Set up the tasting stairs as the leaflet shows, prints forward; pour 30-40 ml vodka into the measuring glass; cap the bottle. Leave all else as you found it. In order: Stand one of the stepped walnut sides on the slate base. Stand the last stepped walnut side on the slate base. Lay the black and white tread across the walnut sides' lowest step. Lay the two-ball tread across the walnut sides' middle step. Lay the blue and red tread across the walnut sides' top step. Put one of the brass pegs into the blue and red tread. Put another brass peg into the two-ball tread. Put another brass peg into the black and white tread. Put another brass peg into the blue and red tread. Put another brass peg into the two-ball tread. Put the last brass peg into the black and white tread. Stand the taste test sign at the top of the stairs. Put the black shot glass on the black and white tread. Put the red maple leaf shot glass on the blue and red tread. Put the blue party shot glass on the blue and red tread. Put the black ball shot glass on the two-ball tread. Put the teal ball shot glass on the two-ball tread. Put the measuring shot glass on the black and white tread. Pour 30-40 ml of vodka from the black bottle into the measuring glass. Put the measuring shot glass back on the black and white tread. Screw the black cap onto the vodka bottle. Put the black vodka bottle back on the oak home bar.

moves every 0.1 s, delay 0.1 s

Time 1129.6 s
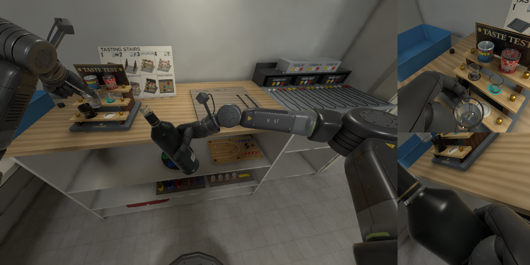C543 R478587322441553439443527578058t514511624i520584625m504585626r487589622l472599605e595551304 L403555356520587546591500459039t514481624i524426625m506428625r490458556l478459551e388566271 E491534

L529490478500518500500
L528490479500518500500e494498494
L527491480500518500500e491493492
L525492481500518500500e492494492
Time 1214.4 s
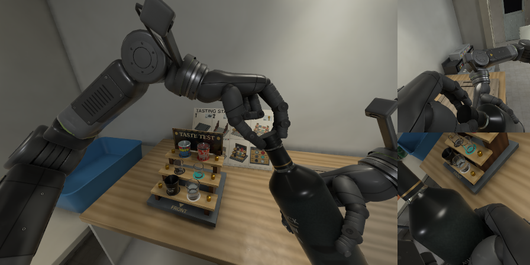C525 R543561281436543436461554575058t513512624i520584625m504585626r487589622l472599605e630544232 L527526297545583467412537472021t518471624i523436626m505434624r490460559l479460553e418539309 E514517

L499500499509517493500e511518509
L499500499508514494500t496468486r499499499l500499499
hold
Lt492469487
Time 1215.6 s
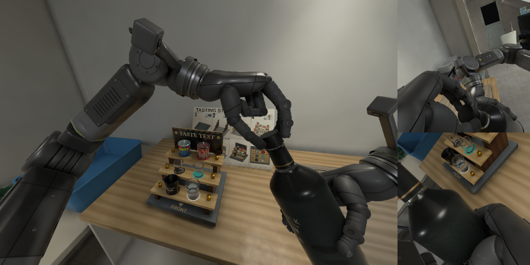C526 R543560281436543436462554575058t512512624i520584625m504585626r487590622l472599605e630544231 L527526297545583468411545491024t524473624i524434626m505435624r490458556l478458551e420543311 E514517

Lt498502500i500498500m500497500
Lt496509500i499491499m500491500r500502502l500501503
Lt494510500i499488499m501490501r500501506
Lt495508500i499492499m501493501r500501505l501502506
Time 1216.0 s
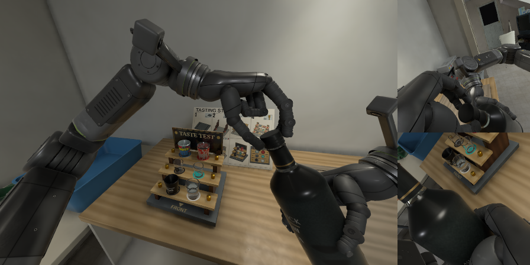C526 R543560281436543436461554575058t511512624i520584625m504585626r488590622l472599605e630544231 L527526297545583467411545491028t522475624i525431626m505431624r490458556l478458551e421543311 E514517

Lt496503500i500498500r500500504l500501504
Lm501500500r500500502l500500503
Lr500500502l500500502
Lt499500500r500500502
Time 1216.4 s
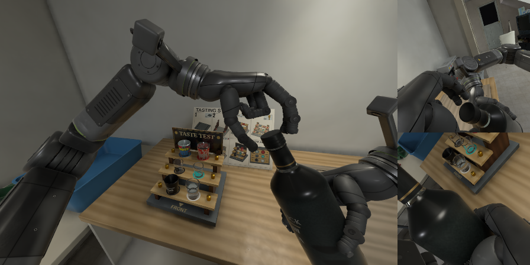C525 R543560281436543436461553575058t511512623i520584625m504585626r488590622l472599605e630544231 L527526297545583467411545491045t516483624i524423625m506423625r490460562l478460557e421543311 E514517

Lr500500502
L497497500r500500502l501500501
L495494501r500500502l501500501
L493490502
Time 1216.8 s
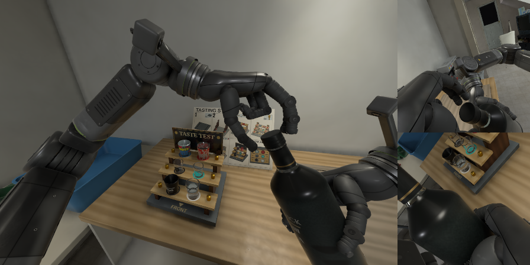C526 R543560281436543436461553575058t511512623i520584625m504585626r488590622l472599605e630544231 L527526297545583467411545491045t515483624i524423625m506423625r490460564l478460558e421543311 E514517

L491485504l500500501
L489482506
Rt508536492i501476497m500485497r500495499 L488480506
R498493503502506498500e499498500 L482483505e494493496
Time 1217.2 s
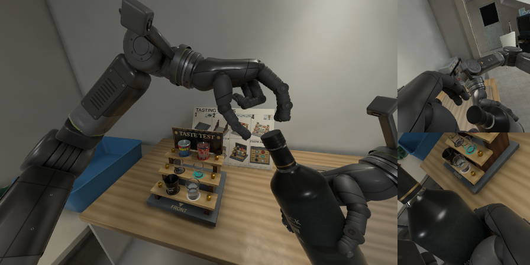C525 R543560281436543436461553575058t511512623i520584625m504585626r488590622l472599605e630544231 L524520299545583467411545491045t515483624i524423625m506423625r490460566l479461559e421542310 E514517

R495485510506516498500e502493487 L471488505e484498494
R493479514509524499500e502489480 L462492505e477504493
R491477515510526498500e501487481 L458493505e476507493
R492477516510526498500e500487484 L458492504e478506492
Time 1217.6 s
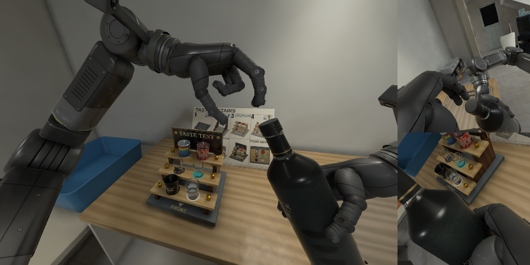C526 R541556285426547453477548585058t511512624i521584625m504585626r488590621l472599605e630541227 L513515302545583467411545491045t515483624i524423625m506423625r490460566l478460559e415541308 E514517

R492477517510526498500e499485487 L459494505e479506491
R492478517510527499500e496482490 L460494505e480505491
R491477516510527499500e493477493 L460493505e481504491
R491478515510526499500e489472496 L460493505e482503490
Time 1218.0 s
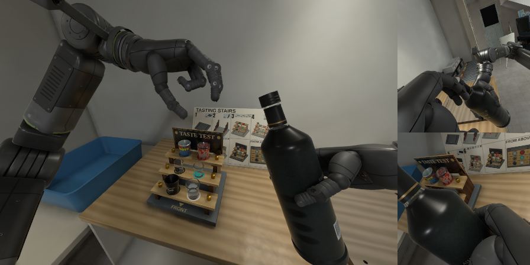C525 R538548294415553491512535593058t512512624i521584625m504585626r488590621l472599605e630536221 L496513304545583467411545491045t515483624i524423625m506423625r490460566l478460559e406543304 E514517

R490478515510526498500e486470504 L459493504
R490478516510527498500e483469511 L460493504
R490479516510527499500e479470519 L460493505
R490478517510527499500e475470526 L469494504
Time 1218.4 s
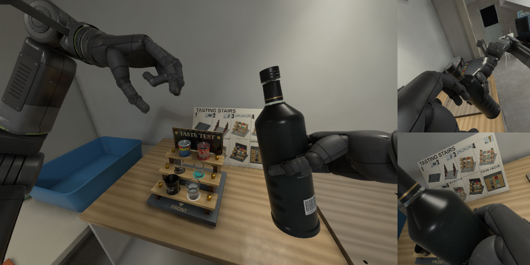C525 R535541301418552525542524588058t512512624i521584625m504585626r488590621l472599605e625524222 L482511306545583467411545491045t515483624i524423625m506423625r490460566l478460559e398545300 E514517

R489478517510527499500e469468532 L484496501
R489478517510527499500
R489478516510527499500e455466533
R489479516510527499500e450470533
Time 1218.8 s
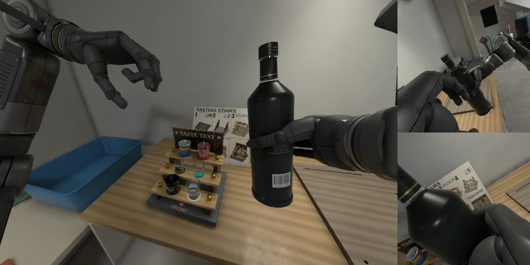C526 R530532311438545565576511565058t512512624i521584625m504585626r488590621l472599605e612511234 L472509308545583467411545491045t515483624i524423625m506423625r490460566l478460559e396545298 E514517

R488480517509527500500e444471529
R489479518510527500500e439472523
R489479518510527499500e437477520
R492484513507521499500e450486515
